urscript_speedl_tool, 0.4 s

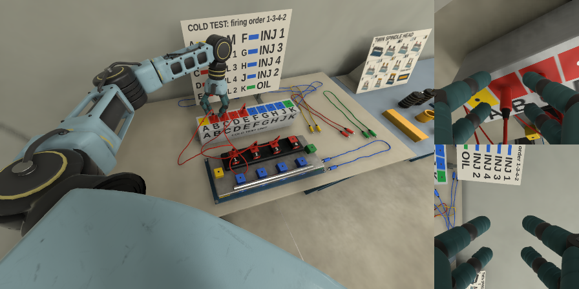R 453 152 226, -33 21 92, -16 -97 16, 30, tips 19 -23 131, 19 23 131, -19 23 131, -19 -23 131. L -12 439 437, -7 96 -26, 97 1 -22, 30, tips 19 23 131, 19 -23 131, -19 -24 131, -19 27 130. Base. Head 25 58. Camera 1390, 0 85 53, 100 0 0

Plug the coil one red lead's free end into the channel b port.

speedl(in_tool([0.000, 0.000, 0.000, 0.00, 0.00, 0.00]), a=5) # right
rq_move(186) # right
set_thumb([0.000, 0.000, 0.000]) # right
set_index([0.000, 0.000, 0.000]) # right
set_middle([0.000, 0.000, 0.000]) # right
set_ring([0.000, 0.000, 0.000]) # right
speedl(in_tool([0.013, -0.003, -0.101, 0.00, 0.00, 0.00]), a=5) # left
rq_move(186) # left
set_thumb([0.000, 0.000, 0.000]) # left
set_index([0.000, 0.000, 0.000]) # left
set_middle([0.000, 0.002, 0.000]) # left
set_ring([0.000, -0.003, 0.002]) # left
set_base([0.000, 0.000, 0.000])
set_head([0.00, 0.00])
